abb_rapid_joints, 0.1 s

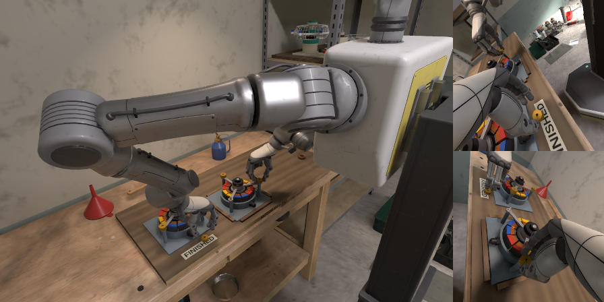R joints 30 39 -75 130 13 -67 45, 413 -21 105, -1 0 -100, 67 75 0, 16, tips 16 34 135, 26 66 135, 7 67 135, -11 47 60. L joints 64 77 -115 126 91 -12 -49, 382 287 68, 0 -1 -100, 0 100 -1, 39, tips 14 -23 134, 25 -78 135, 7 -78 136, -11 -43 71. Torso joints 934. Base. Camera -173 654 709, 67 -58 -47, -67 -74 -4
T_ROB_R: MoveAbsJ [29.6,39.1,-74.9,130.3,12.5,-67.4,45.1], vmax, fine, tool0;
T_ROB_R: g_MoveTo 16.3;
T_ROB_R: Set_thumb [15.8,34.1,134.5];
T_ROB_R: Set_index [26.0,66.3,135.0];
T_ROB_R: Set_middle [6.7,67.0,135.1];
T_ROB_R: Set_ring [-10.7,46.7,60.2];
T_ROB_L: MoveAbsJ [64.3,77.2,-115.3,126.0,90.7,-11.7,-48.9], vmax, fine, tool0;
T_ROB_L: g_MoveTo 38.7;
T_ROB_L: Set_thumb [14.1,-23.2,134.0];
T_ROB_L: Set_index [25.4,-78.1,135.5];
T_ROB_L: Set_middle [6.6,-78.2,135.5];
T_ROB_L: Set_ring [-10.9,-43.3,71.2];
Set_torso [933.6];
Set_base [0.0,0.0,0.0];

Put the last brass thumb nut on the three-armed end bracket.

T_ROB_R: MoveAbsJ [21.9,29.1,-72.2,128.4,-3.8,-86.9,62.4], vmax, fine, tool0;
T_ROB_R: g_MoveTo 1.7;
T_ROB_R: Set_thumb [17.0,53.0,129.2];
T_ROB_R: Set_index [24.3,58.2,132.4];
T_ROB_R: Set_middle [6.4,58.8,131.3];
T_ROB_R: Set_ring [-10.7,46.8,60.2];
T_ROB_L: MoveAbsJ [64.3,77.0,-115.2,125.8,91.2,-11.8,-49.3], vmax, fine, tool0;
T_ROB_L: g_MoveTo 38.8;
T_ROB_L: Set_thumb [14.0,-22.6,134.2];
T_ROB_L: Set_index [25.4,-78.0,135.5];
T_ROB_L: Set_middle [6.6,-78.0,135.5];
T_ROB_L: Set_ring [-11.0,-43.3,71.3];
Set_base [0.0,-0.1,0.0];
